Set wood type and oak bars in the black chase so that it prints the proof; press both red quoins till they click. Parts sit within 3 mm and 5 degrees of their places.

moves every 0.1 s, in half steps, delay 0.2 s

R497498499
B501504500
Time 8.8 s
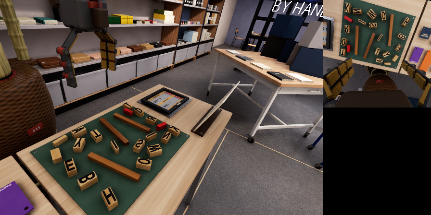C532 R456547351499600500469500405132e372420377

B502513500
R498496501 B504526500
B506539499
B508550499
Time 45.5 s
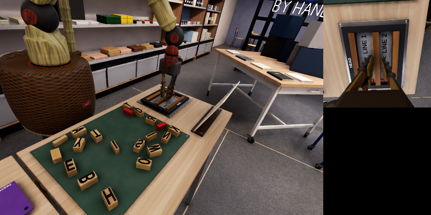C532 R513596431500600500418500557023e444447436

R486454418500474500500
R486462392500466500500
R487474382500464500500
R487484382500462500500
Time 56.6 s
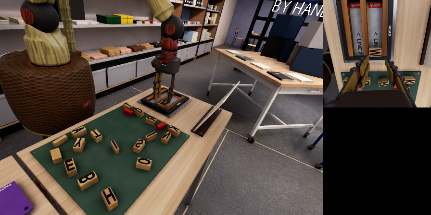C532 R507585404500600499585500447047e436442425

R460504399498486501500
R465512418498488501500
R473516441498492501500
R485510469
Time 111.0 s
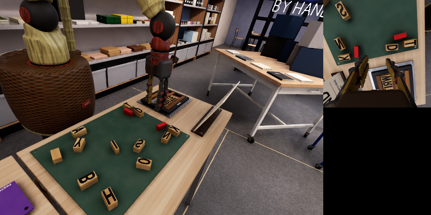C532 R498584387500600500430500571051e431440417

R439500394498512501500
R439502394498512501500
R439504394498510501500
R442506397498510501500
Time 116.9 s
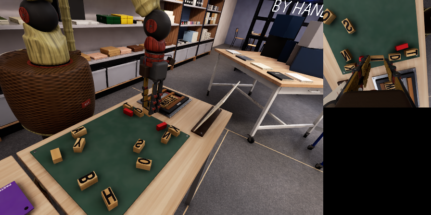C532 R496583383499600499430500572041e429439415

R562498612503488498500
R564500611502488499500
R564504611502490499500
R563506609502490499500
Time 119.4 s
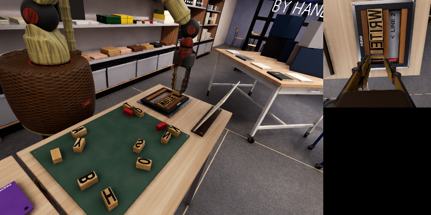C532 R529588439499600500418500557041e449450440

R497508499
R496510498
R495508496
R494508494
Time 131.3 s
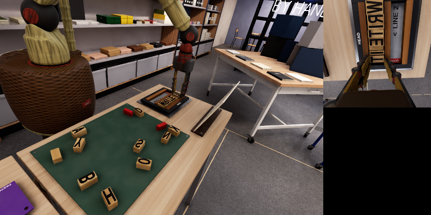C532 R530594440500600500418500557043e452454441

hold
R498484501
R503476508500500500460
R514482522
R522500533500500500460
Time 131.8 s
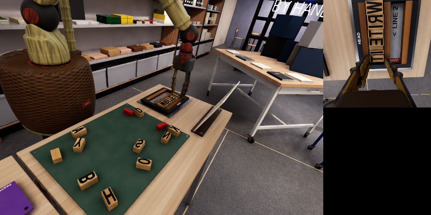C532 R530593441500600500418500557047e451453441

R517506525
R507502510
R497494499501500497460
R495494496501500497462
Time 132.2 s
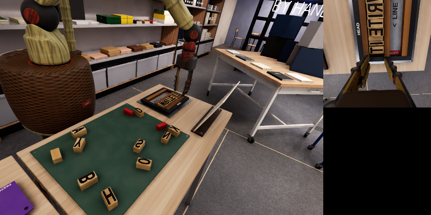C532 R534593446499600500418500557041e453455443

R496496498500500500500
hold
hold
R497496499
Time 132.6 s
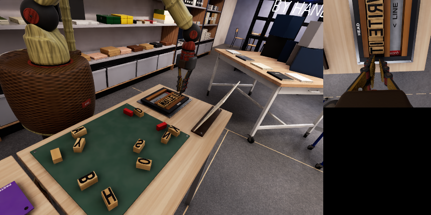C532 R534593446500600500418500557007e453455443

hold
hold
hold
hold
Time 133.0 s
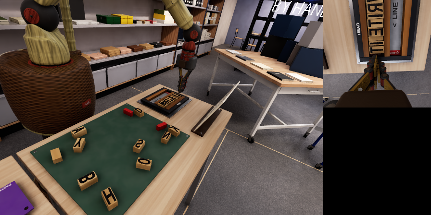C532 R534593446500600500418500557000e453455443

R499500498
R499504498
R497506499
R497508499
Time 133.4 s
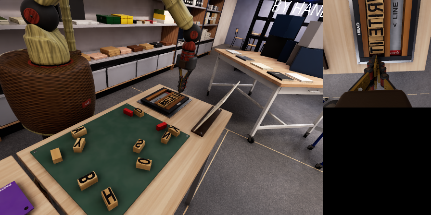C532 R534593446500600500418500557000e453455443

R497508499
R496508498
R494502494
R492498491
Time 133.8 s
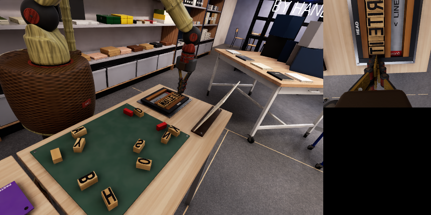C532 R534595446500600500418500557000e454456444

R491494489
R492496491
hold
hold
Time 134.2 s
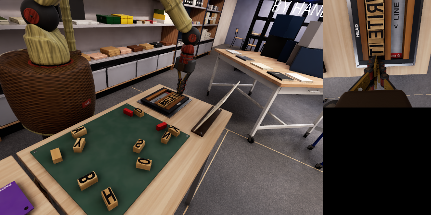C532 R533596444500600500418500557000e454456443

R498496501
R499490503
R501474502
R497460492502496499540
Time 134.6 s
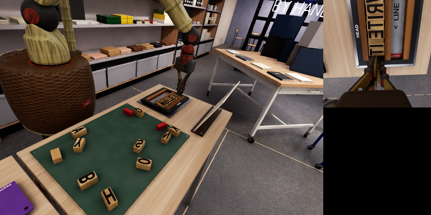C532 R533596445500600500418500557000e454456443

R481450453502476499540
R464452409500454500540
R453462382500442500540
R452478376500438500540
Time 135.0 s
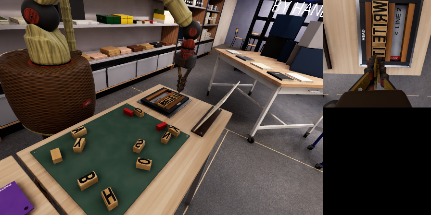C532 R531588439500600500412500547000e450452441

R452488376498436501540
R453492378498434501540
R453496378498434501500
R452498376498434501500
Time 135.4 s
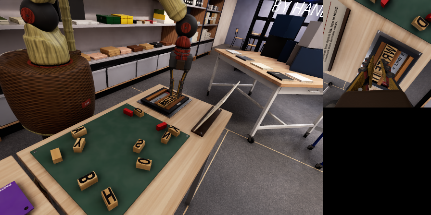C532 R521584413500600501400500504024e443446429

R450504374498434501500
R453506378497438499500
R460510399497448499500
R471512428498462501500
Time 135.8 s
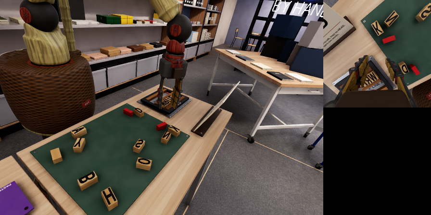C532 R511585387500600501410500457051e438445417

R485508462497478502500
hold
hold
hold
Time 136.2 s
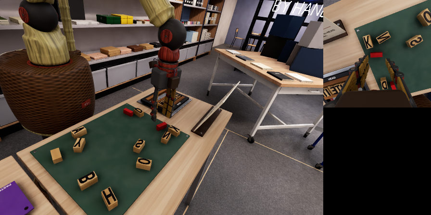C532 R506587374499600500422500437051e437446409

R498498501
hold
hold
R500500500
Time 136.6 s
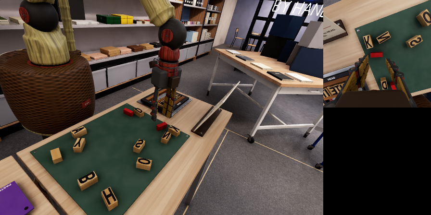C532 R506587375499600500422499437051e437446409

hold
R498498501
hold
hold
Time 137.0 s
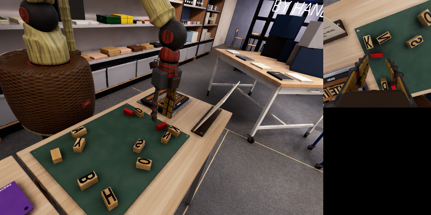C532 R506588375499600500422499437051e437447409

R497512499
R497526499
R496530501502500499500
R498522501
R496514501
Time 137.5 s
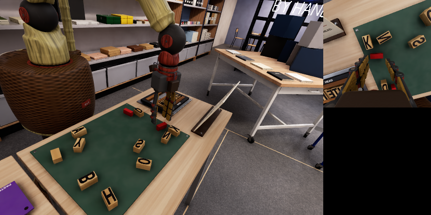C532 R506592375499600500422499437051e439449408

R497506499
R498500501
hold
R498498501500500500487
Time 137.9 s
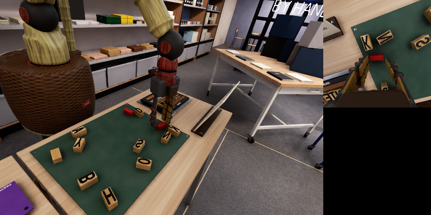C532 R506595375500600500422500437051e440450407

hold
hold
hold
hold
hold
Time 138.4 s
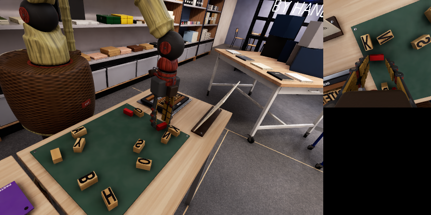C532 R506595375499600500422500437046e440450407

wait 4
R497494499
hold
hold
hold
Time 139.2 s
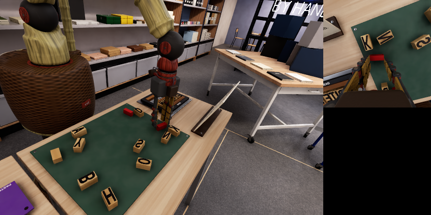C532 R506595375499600500422500437041e440450407

R498480501
R501464504500502500500
R508450526499514498500
R515452555500528500500
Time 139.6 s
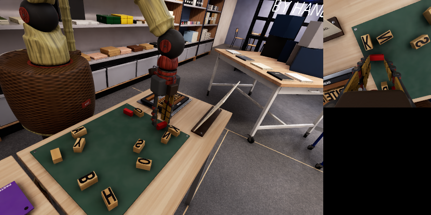C532 R506591375500600500422500438041e438448408

R529460584500542500500
R537476603501552502500
R541488609500556500500
R541492609502558499500
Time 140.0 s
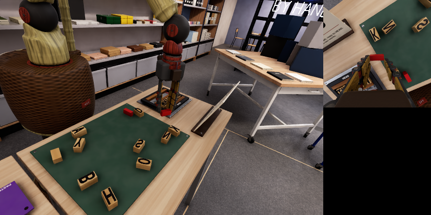C532 R511584388500600500410500457041e437445414

R538494609502558499500
R537496610502558499500
R538498609502558499500
R540502608502558499500
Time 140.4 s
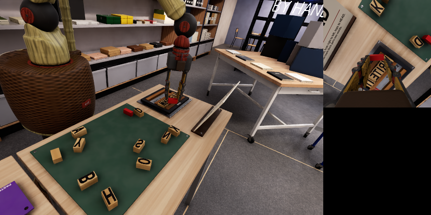C532 R520583411499600499400499498041e441445426

R540504608502558499500
R535510604502556499500
R529512584502546496500
R520516559502534496500
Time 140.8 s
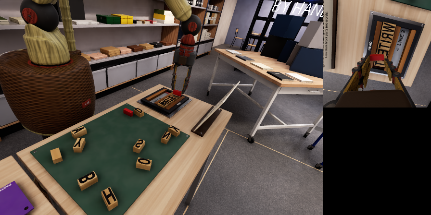C532 R530585437499600499410500543041e448449439

R510510529502518499500
hold
hold
hold
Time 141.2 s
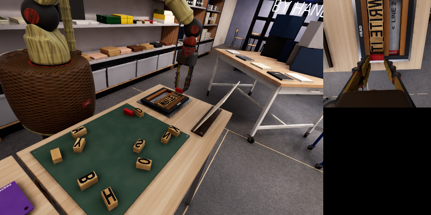C532 R533588445500600499418500557041e451452443

hold
hold
R497500499
R497504499
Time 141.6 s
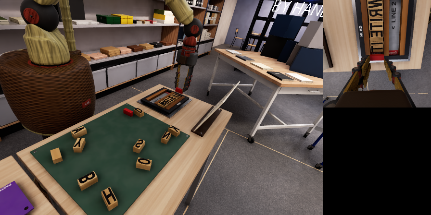C532 R533587445500600499418500557041e451452443

R496506498
R495506496502500499500
R494506494
R494508494
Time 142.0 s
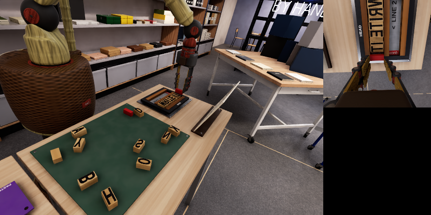C532 R533589445500600499418500557041e451453443

R498508497
R499508498
R498504501
R498504501
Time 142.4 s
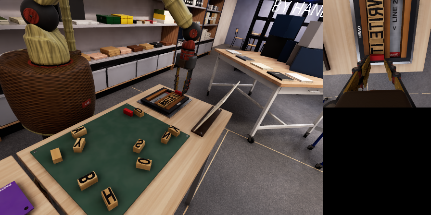C532 R533592444500600500418500557041e452454442

R498504501
R497504499
hold
R497498499500500500510
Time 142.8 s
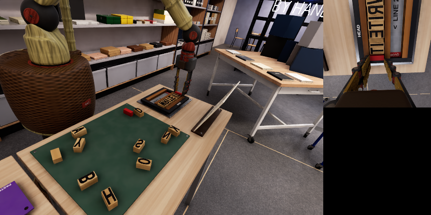C532 R533594445500600500418500557041e453455443

R499496498500500500506
hold
hold
R497496499
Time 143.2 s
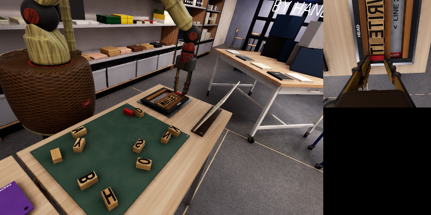C532 R533594444500600500418500557041e453455443

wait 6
R496496498
hold
hold
hold
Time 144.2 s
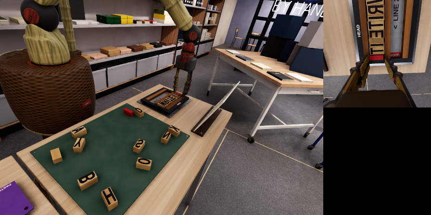C532 R533594444500600500418500557047e453455443

R496484498
R489474495500500500460
R457474483
R424488471
R405496465
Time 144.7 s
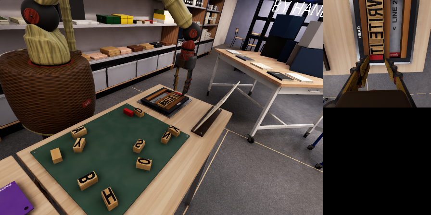C532 R532591444500600500418500557047e452453442

R407500465500502500500
R426508472
R446512480498500501465
R472510490
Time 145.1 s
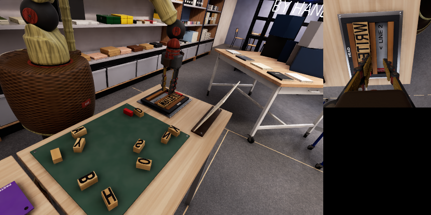C532 R513591437501600500418501557031e441445439

hold
R496496498501500502500
hold
hold
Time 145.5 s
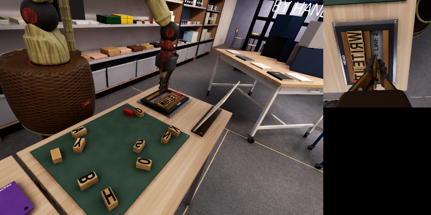C532 R508593436500600500418501557000e439444438

hold
hold
R500506500
R500516500
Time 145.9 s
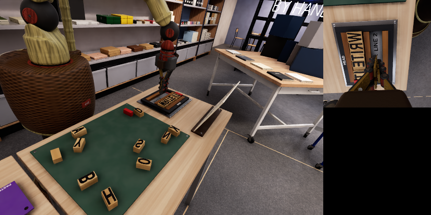C532 R508592435500600500418500557000e439444438

R497520499
R494516502
R488510503
R487504506
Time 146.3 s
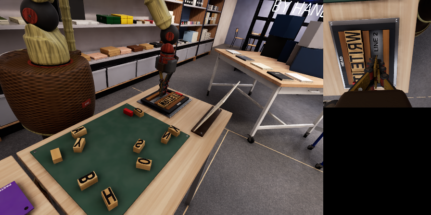C532 R508596436500600500418500557000e441446438

R491498504
hold
R507498493
R516498485
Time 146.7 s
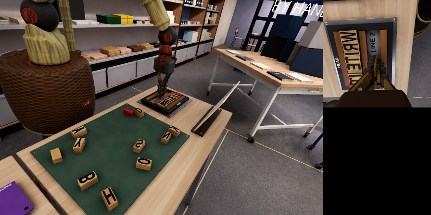C532 R507597437500600500418500557000e441446439

R519496482
R516496487
R509496492
R504496495
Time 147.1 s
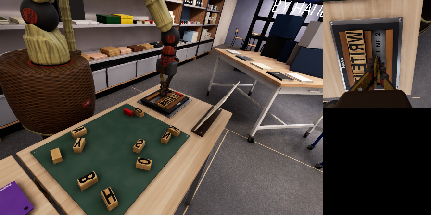C532 R511598434500600500418500557000e443448437

hold
R502496496
hold
hold
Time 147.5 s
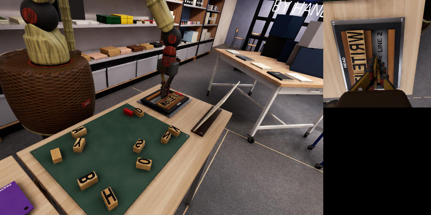C532 R511598434499600500418499557000e443448437

R499494498
R496492501
R494484502
R494478502
R494468502
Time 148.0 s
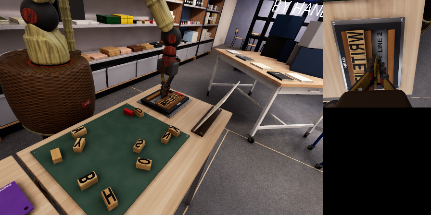C532 R511597434500600500418500557000e443448437

R493460493500498500540
R483456456500486500540
R467462414500474500540
R458470389500468500540
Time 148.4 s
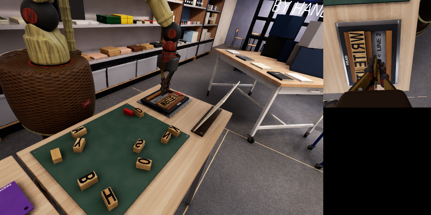C532 R510592434500600500418500557000e439444437

R454480384500466500540
R455488386498466501540
R457490387498466501536
R455492386498464501500
